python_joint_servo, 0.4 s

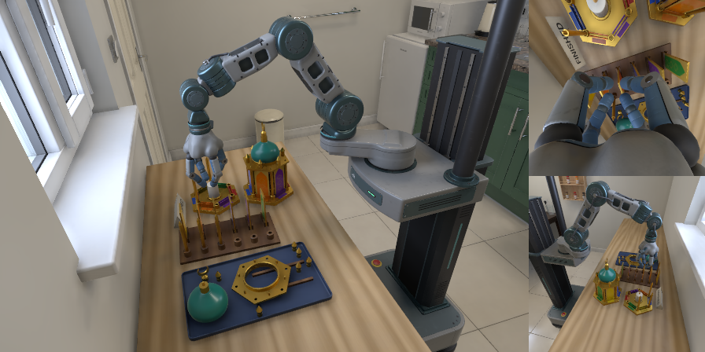R joints 33 -34 27 92 0 61 -113, 618 -84 184, 0 0 -100, -40 92 0, 23, tips 0 -21 158, 21 0 158, 0 20 157, -21 0 158. Torso joints 583. Base. Camera 665 800 730, -20 -82 -54, -96 28 -7
arm.servo_j([0.577, -0.595, 0.469, 1.603, 0.006, 1.069, -1.966])
arm.gripper.move(0.023)
arm.move_thumb(0.000, -0.021, 0.158)
arm.move_index(0.021, 0.000, 0.158)
arm.move_middle(0.000, 0.020, 0.157)
arm.move_ring(-0.021, 0.000, 0.158)
torso.move(0.583)
base.move(0.000, 0.000, 0.000)

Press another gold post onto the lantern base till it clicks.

arm.servo_j([0.451, -0.649, 0.494, 1.579, -0.006, 1.067, -1.932])
arm.gripper.move(0.022)
arm.move_index(0.020, 0.000, 0.158)
arm.move_middle(0.000, 0.021, 0.156)
